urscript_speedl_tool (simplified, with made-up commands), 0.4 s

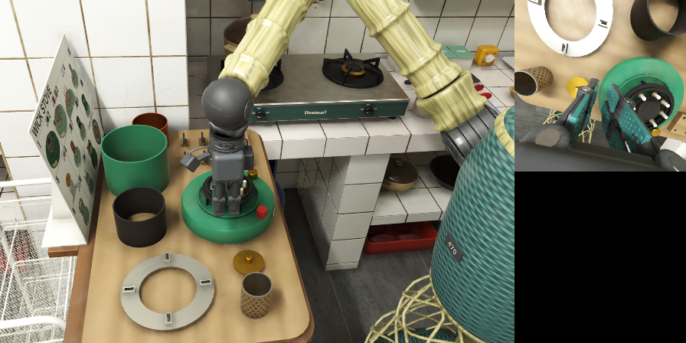R -24 654 700, 0 100 0, -16 0 99, 17. Camera 800, 4 63 78, 100 -6 0

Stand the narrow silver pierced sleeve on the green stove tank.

speedl(in_tool([-0.073, -0.235, 0.003, 0.00, 0.00, 0.00]), a=5)
rq_move(216)
